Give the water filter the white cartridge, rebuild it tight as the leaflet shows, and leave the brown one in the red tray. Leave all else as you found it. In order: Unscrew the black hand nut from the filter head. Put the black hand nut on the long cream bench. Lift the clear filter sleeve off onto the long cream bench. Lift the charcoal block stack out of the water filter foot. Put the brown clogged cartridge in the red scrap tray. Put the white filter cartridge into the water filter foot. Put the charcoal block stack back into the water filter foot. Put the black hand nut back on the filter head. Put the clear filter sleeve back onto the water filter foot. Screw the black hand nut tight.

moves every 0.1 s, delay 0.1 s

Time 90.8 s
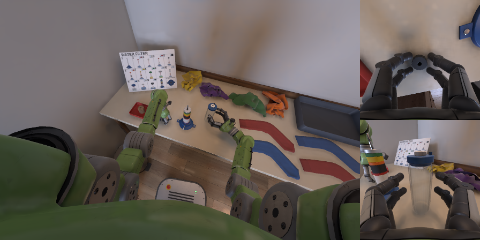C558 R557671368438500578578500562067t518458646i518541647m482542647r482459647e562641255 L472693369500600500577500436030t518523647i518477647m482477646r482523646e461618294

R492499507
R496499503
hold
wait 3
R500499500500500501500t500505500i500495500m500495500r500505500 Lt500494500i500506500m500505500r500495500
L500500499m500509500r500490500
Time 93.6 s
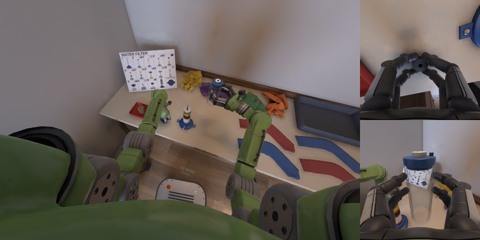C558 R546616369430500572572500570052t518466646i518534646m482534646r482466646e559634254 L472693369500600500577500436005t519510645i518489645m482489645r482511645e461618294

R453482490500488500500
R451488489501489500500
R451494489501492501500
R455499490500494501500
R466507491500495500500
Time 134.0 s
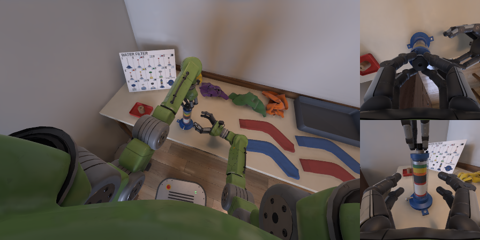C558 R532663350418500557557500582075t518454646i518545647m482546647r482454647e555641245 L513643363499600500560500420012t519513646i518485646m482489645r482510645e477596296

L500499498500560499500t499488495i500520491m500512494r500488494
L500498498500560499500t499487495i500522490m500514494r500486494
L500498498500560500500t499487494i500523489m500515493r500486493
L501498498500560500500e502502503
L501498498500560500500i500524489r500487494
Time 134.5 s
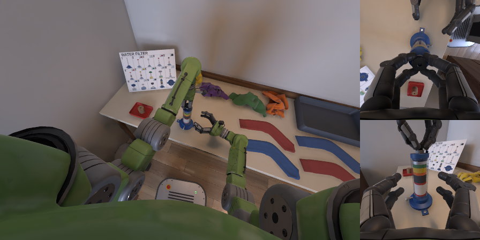C558 R532663350418500557557500582075t518454646i518545647m482546647r482454647e555640245 L513643363500600500457500410010t519512645i518485646m482490644r482508644e478601296

Re501500502 L501498497500560500500e501498502
L500498497500560500500t499490495i500522490r500486493
L500498497500560500500e501499503
L500498497500560500500i500519491e501498502
L500498497500560500500e501498502
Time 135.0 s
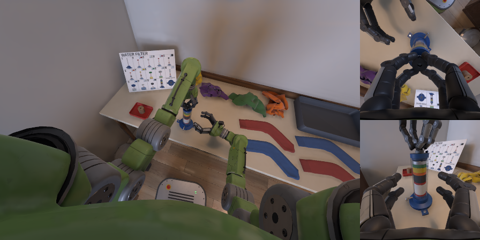C558 R532664349418500557557500582075t518454646i518545647m482546647r482454647e555641245 L513644363500600500400500497006t520510645i518487646m482491644r482509644e478602296

L500498496500560500500t498492496i500518492m500512494r500487494e501499503
L499498496500560500500e501499502
L499498496500559500500e500498502
L498498497500555500500e501499502
L498498497500550500500t498491496r500484493
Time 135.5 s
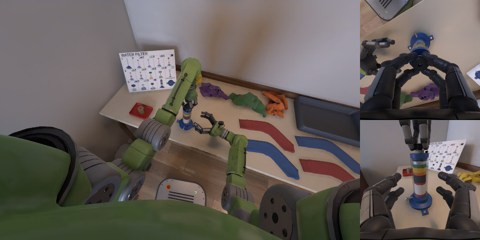C558 R531664349418500557557500582075t518454646i518545647m482546647r482454647e555641245 L513644363500600500449500586006t520510645i518488645m482493643r482511645e478602297

Re501502502 L498498497500547500500e501498501
L498498498500544500500
L497497499500534500500t497495497i500516493m500504497r500487494
Re501501501 L497497499501523500500t496498499i500513495m500500499r500491496e500497500
L499499499500496500500t496499500i500511496m500498501r500493497e500499501
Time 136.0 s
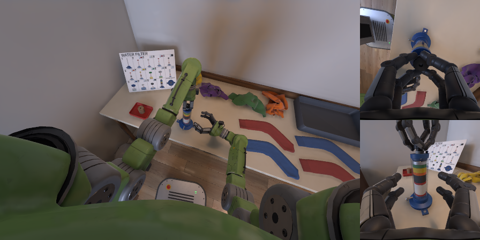C558 R531663350418500557557500582075t518454646i518545647m482546647r482454647e555641245 L513644362500600499512501599004t523507644i518487646m482498641r482509644e478602297

Re501499502
Lt496499499m500498500
hold
hold
Lt497498499
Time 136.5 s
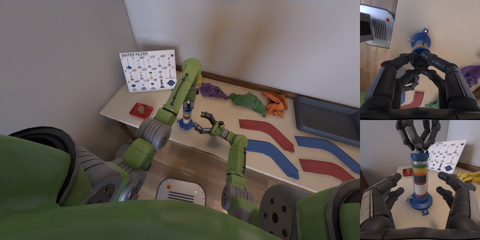C558 R532664350418500557557500582075t518454646i518545647m482546647r482454647e555641246 L513644363500600499501501600005t522509644i518488646m482496642r482509644e478602298

L498499499t497503500i500503498m500493502r500501499
Lt497515502i500490500m500480504r500514502
Lt497523503i500481501m500472505r500523503
Lt497524502i500479501m500471504r500524502
R500499499 L499498499t498515501i500485501m500483502r500518501
R503499497 L499492499t499505500i500494500m500493500r500507500
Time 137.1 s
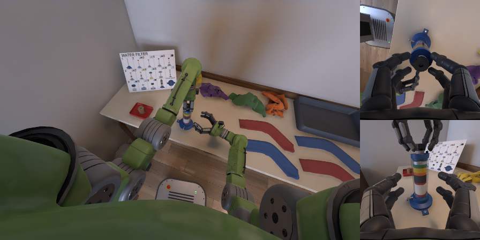C558 R532663350418500557557500582075t518454646i518545647m482546647r482454647e555641246 L513644363500600499502501600049t519533647i518469646m482468647r482532647e478602298

R507499494 L498485499m500499500
R511499491e501501499 L495479500t500499500r500499500e498480501
R513499490e501502499 L488477501t500499500e495477500
R512499491e501501499 L474484504e488486499
R509499493e501499499 L461495506e492497501
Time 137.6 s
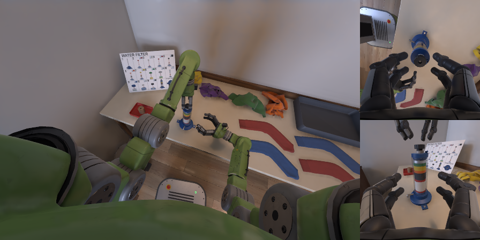C558 R537664346418500557557500582075t518454646i518546647m482546647r482454647e555642244 L508635364500600499502501600050t518534647i518467646m482467647r482534647e475594297

R504499496 L450501507
L446502508
L447502507
L452501507
R500499499 L466500504
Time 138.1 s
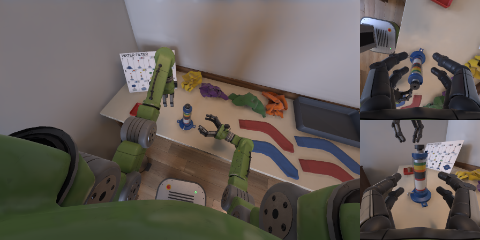C558 R539664345418500557557500582075t518454646i518546647m482546647r482454647e556642244 L482637368501600499502501600050t518533647i518467646m482467647r482533647e465597297

L479500502
L490500501
hold
hold
hold
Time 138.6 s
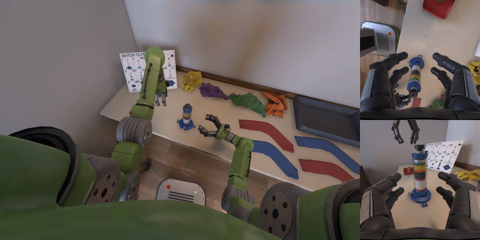C558 R539664345418500557557500582075t518454646i518546647m482546647r482454647e556642244 L476637369500600499502501600050t518533647i518467646m482467647r482533647e463597297

hold
hold
L500499498
hold
hold
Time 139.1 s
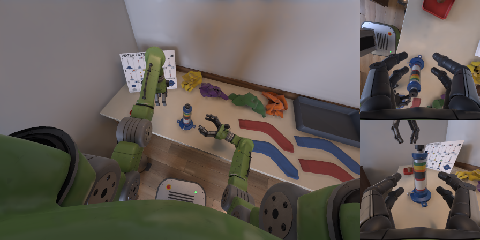C558 R539664345418500557557500582075t518454646i518546647m482546647r482454647e556642244 L476637369500600499502501600050t518533647i518467646m482467647r482533647e463597297

L500499499
hold
hold
hold
hold
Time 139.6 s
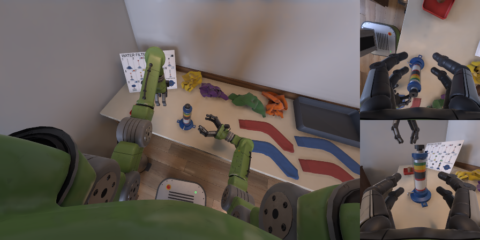C558 R539664345418500557557500582075t518454646i518546647m482546647r482454647e556642244 L476637369500600499502501600050t518533647i518467646m482467647r482533647e463597297

done
